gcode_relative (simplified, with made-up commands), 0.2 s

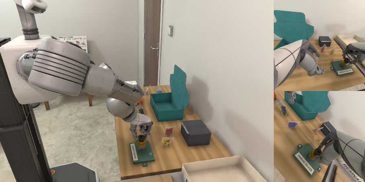R 474 -358 95, 0 -1 -100, 99 17 0, 14, tips 15 30 134, 17 72 135, 7 49 68, -11 47 60. L 471 -168 164, -3 -63 -78, -100 5 0, 28, tips 14 -20 134, 17 -82 135, 7 -47 81, -11 -43 71. Base. Camera 259 -990 636, 27 87 -42, 95 -30 -1

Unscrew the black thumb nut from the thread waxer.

T1 G91 G1 X-0.1 Y0.4 Z-0.2 A0.5 B0.4 C10.7 S14.8
T1 M100 (thumb) 0.0 -3.9 1.1
T1 M100 (index) 0.0 4.4 1.1
